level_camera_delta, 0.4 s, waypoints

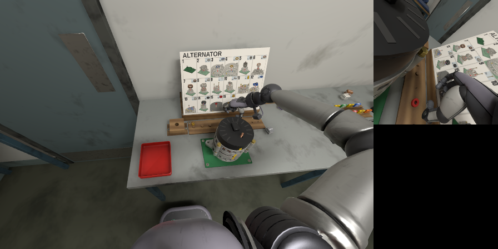R 221 515 425, 0 100 -1, -83 0 56, 19, tips 14 17 91, 14 61 92, 5 36 62, -8 34 55. Base. Head -6 54. Camera 616, 0 81 58, 100 0 0

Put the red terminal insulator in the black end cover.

R502595510501480499499t500500500i500500500m500500500r500500499 B500500500
